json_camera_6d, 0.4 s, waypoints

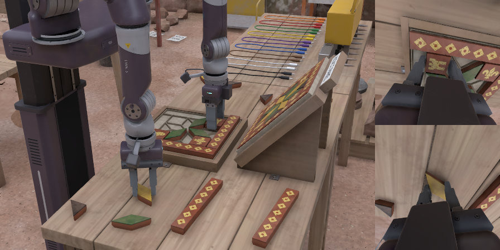R -104 153 1208, 2 89 46, 100 -5 6, 33. L 83 -14 1485, 3 89 46, -39 43 -82, 54. Base. Camera 711, -3 -89 -45
{"right": {"position": [-0.104, 0.153, 1.208], "rotation": [-0.074, -0.456, 0.887, 0.997, -0.048, 0.058], "gripper": 0.033}, "left": {"position": [0.083, -0.014, 1.485], "rotation": [0.922, 0.153, -0.355, -0.385, 0.432, -0.816], "gripper": 0.054}, "base": [0.000, 0.000, 0.000]}

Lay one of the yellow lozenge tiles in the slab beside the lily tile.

{"right": {"position": [-0.104, 0.143, 1.204], "rotation": [-0.073, -0.450, 0.890, 0.997, -0.050, 0.057], "gripper": 0.023}, "left": {"position": [0.083, -0.023, 1.481], "rotation": [0.923, 0.154, -0.353, -0.384, 0.432, -0.816], "gripper": 0.054}, "base": [0.000, 0.000, 0.000]}
